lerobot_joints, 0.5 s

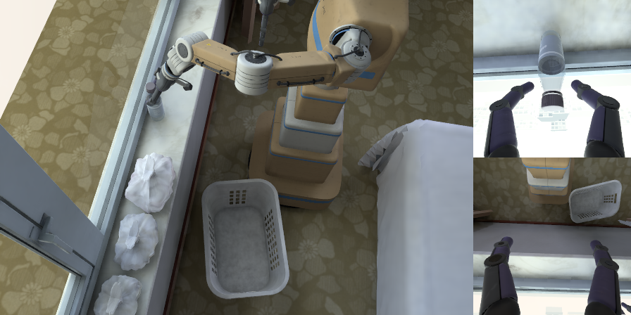R joints 121 -15 -92 88 -80 30 106, 282 35 1161, 0 0 -100, 0 100 0, 126, tips 0 -74 146, 0 74 147. L joints 105 31 -117 69 -53 -1 40, 615 322 1084, 50 -1 -87, 2 100 0, 62, tips 0 40 146, 0 -38 146. Torso joints 621. Camera 261 1077 2261, 3 -43 -90, -99 -16 4
{"right_j1.pos": 121.1, "right_j2.pos": -15.4, "right_j3.pos": -91.8, "right_j4.pos": 88.2, "right_j5.pos": -80.2, "right_j6.pos": 29.9, "right_j7.pos": 105.7, "right_grip.pos": 100, "right_thumb_x.pos": 0.0, "right_thumb_y.pos": -74.4, "right_thumb_z.pos": 146.1, "right_index_x.pos": 0.0, "right_index_y.pos": 73.6, "right_index_z.pos": 146.7, "left_j1.pos": 104.6, "left_j2.pos": 30.7, "left_j3.pos": -116.7, "left_j4.pos": 68.8, "left_j5.pos": -52.5, "left_j6.pos": -0.6, "left_j7.pos": 40.0, "left_grip.pos": 49, "left_thumb_x.pos": 0.0, "left_thumb_y.pos": 40.3, "left_thumb_z.pos": 146.2, "left_index_x.pos": 0.0, "left_index_y.pos": -38.4, "left_index_z.pos": 146.5, "t1.pos": 620.6}

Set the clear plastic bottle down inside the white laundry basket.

{"right_j1.pos": 121.1, "right_j2.pos": -15.4, "right_j3.pos": -91.8, "right_j4.pos": 88.2, "right_j5.pos": -80.2, "right_j6.pos": 29.9, "right_j7.pos": 105.7, "right_grip.pos": 100, "right_thumb_x.pos": 0.0, "right_thumb_y.pos": -74.4, "right_thumb_z.pos": 146.1, "right_index_x.pos": 0.0, "right_index_y.pos": 73.6, "right_index_z.pos": 146.8, "left_j1.pos": 104.6, "left_j2.pos": 30.8, "left_j3.pos": -116.7, "left_j4.pos": 68.9, "left_j5.pos": -52.5, "left_j6.pos": -0.6, "left_j7.pos": 40.0, "left_grip.pos": 17, "left_thumb_x.pos": 0.0, "left_thumb_y.pos": 17.3, "left_thumb_z.pos": 146.3, "left_index_x.pos": 0.0, "left_index_y.pos": -16.9, "left_index_z.pos": 146.6, "t1.pos": 620.6}
